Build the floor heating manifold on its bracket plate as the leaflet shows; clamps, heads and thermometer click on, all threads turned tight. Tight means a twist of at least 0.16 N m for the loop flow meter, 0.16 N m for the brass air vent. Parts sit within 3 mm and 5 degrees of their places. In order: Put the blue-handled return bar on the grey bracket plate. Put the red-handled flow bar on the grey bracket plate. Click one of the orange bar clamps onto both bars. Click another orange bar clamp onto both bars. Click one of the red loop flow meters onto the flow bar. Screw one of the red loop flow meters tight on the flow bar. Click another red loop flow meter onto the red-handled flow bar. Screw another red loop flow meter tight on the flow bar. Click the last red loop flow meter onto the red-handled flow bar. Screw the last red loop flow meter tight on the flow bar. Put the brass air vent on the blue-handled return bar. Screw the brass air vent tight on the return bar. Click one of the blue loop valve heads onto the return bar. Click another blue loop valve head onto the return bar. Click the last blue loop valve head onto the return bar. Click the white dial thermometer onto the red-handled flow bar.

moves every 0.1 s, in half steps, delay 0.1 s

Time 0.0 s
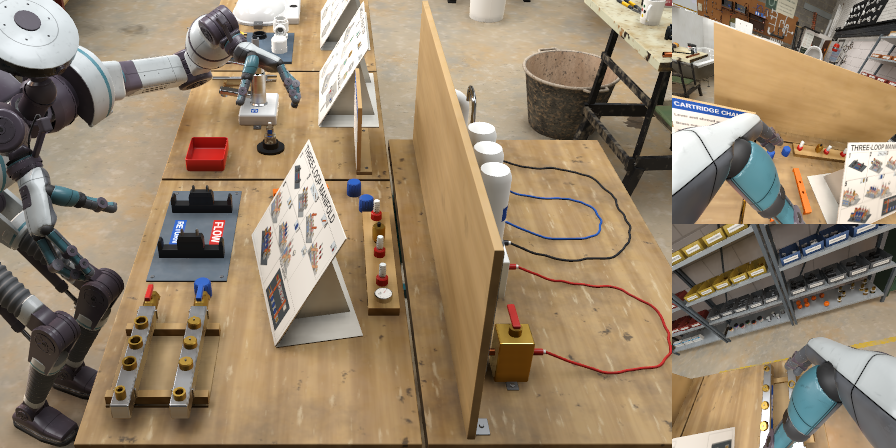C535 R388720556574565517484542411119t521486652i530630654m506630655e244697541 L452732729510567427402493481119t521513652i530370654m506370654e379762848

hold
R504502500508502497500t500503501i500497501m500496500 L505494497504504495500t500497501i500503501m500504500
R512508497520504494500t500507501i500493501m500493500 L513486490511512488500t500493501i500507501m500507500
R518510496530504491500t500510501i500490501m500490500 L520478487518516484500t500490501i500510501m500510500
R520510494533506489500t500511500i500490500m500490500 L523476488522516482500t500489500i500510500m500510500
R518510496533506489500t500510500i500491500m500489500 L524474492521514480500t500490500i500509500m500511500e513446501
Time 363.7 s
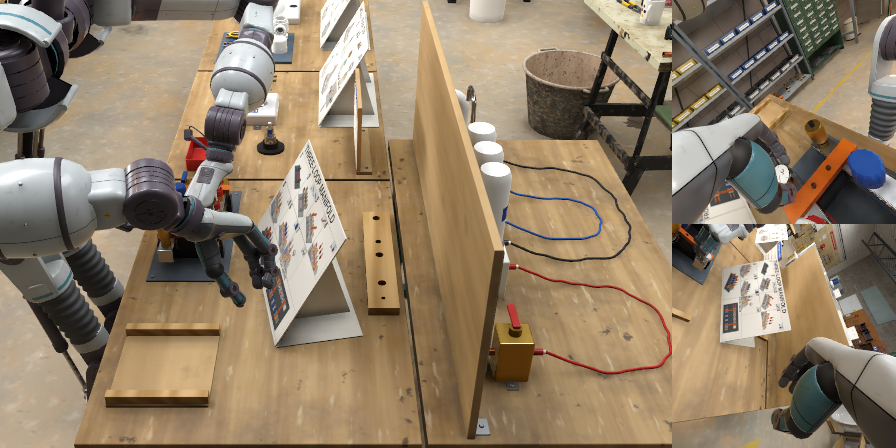C535 R464714513538588472555503584036t521530653i530586655m505587655e322663484 L421773637500600499528501596031t521467653i529418655m506413655e443678767

hold
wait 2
Lt500487497i500509497m500506498
L500498500t500496499i500503499m500502499
Lt500501500i500499500m500499500
L500498500500502500500
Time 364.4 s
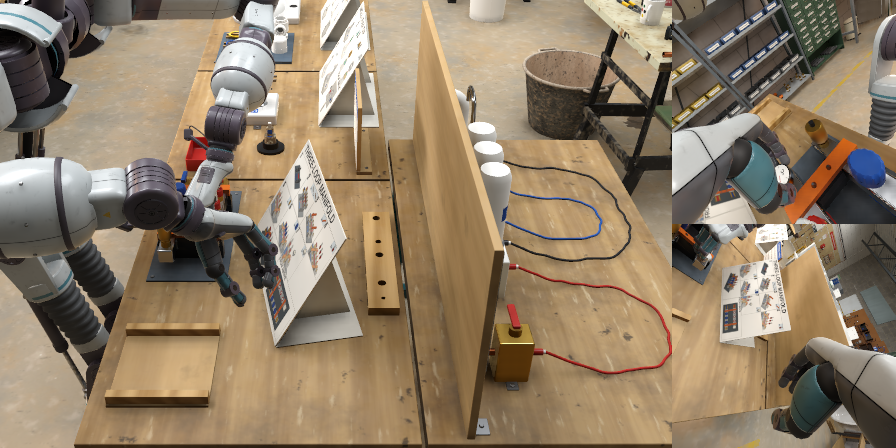C535 R464714513539588472555503584036t521530653i530586655m505587655e322663484 L421773637500600500528500596033t521468653i530418654m506412655e444677766

Li500499500m500499500
L500500500500500500500t500501500i500499500m500499500
L500500500500498500500t500503500i500497500m500497500
L501496502t500507500i500491500m500494500
L501482502t500509500i500489500m500492500
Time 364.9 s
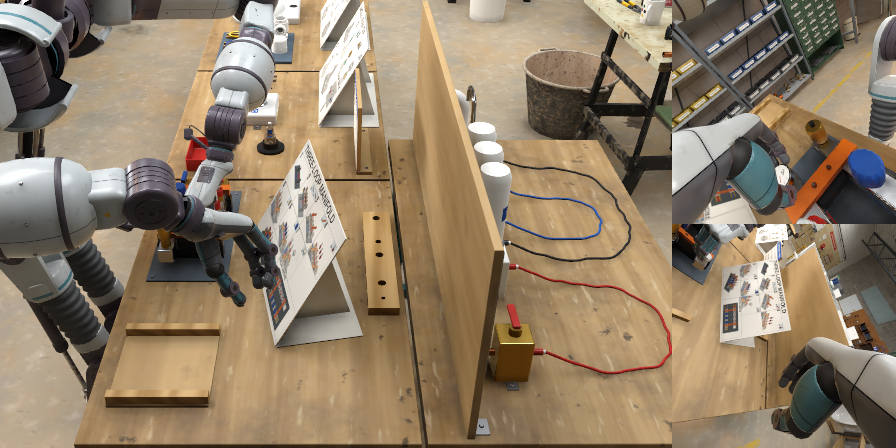C535 R464714513538588472555503584036t521530653i530586655m505587655e322663484 L421773637500600499528501596039t521471653i530414655m506409655e444677766

L506464501i500492500m500495500
L516454507498500497500m500499500
L528450511496500493500
L540444520490500487500
L552434527485500479500e466456559
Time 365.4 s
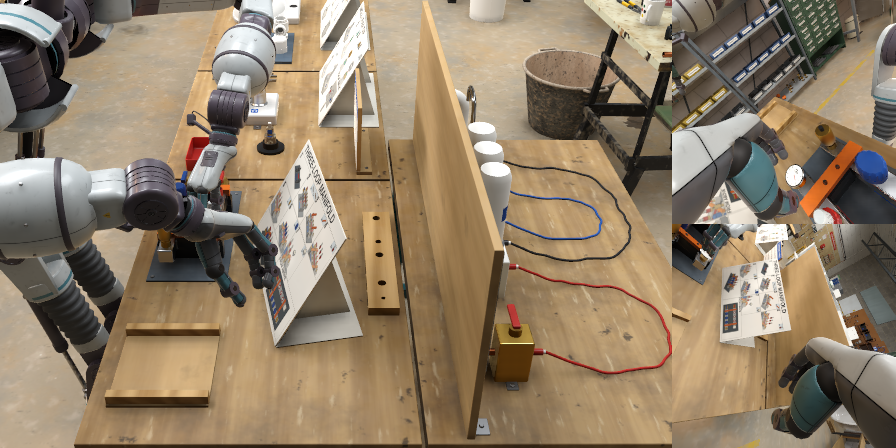C535 R464714513539588472555503584036t521530653i530586655m505587655e322663484 L425762639504600497528502596054t521479653i530405655m505404655e442670770

L556428533483500473500
L561426537485500472500
L565428540490500476500
L568430540493498481500
L569432542497490488500e458452543
